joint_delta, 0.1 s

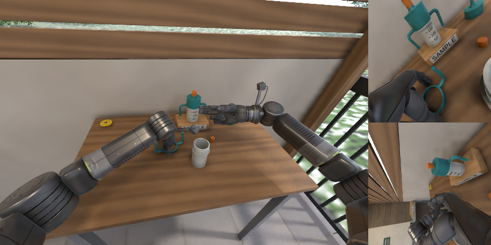R joints 51 64 -34 88 147 -57 52, 533 -258 212, -13 95 28, 80 27 -53, 78, tips 15 0 124, 24 93 125, 6 93 125, -10 40 66, -21 39 60. L joints 79 -1 -71 75 36 -79 53, 580 -121 16, 0 0 -100, -96 29 0, 80, tips 15 1 125, 24 -94 126, 6 -94 125, -10 -40 66, -21 -39 60. Torso joints 190. Camera 157 -30 485, 74 -26 -62, -30 -95 4

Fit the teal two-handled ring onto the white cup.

R500500500500500500500499t500500500i500500500m500500500r500500500l500500500 L497500496498498505503501t500499500i500500500m501500500r500500499l500500500
